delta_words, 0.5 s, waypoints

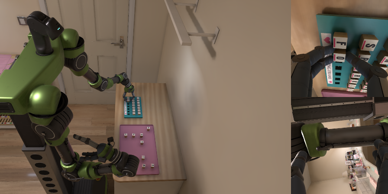R -209 829 518, -97 11 22, 10 99 -3, 126, tips 0 -75 146, 12 74 147, -12 74 147. L -27 1373 1381, -2 97 -24, 100 3 4, 18, tips 0 18 145, 12 -17 146, -12 -17 146. Base. Camera 1410, 7 69 72, 100 -10 0

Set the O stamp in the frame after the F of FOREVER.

R right 0 L right 9 up 37 near 14 tipaway 1 cw 5 open 22t500515500i500485500m500485500 B500500500
